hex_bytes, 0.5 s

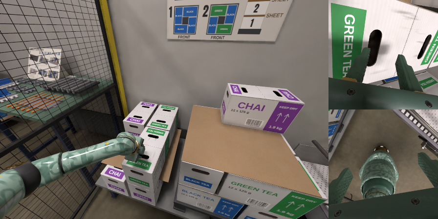R 475 255 -72, -1 100 0, 54 0 -84, 110. L -126 563 440, 14 86 49, 26 -51 82, 44. Base. Head 17 33. Camera 997, 0 55 84, 100 0 0

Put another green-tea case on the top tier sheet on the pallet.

8008008008008008000007CA8628027AF7E180D995800800800800800
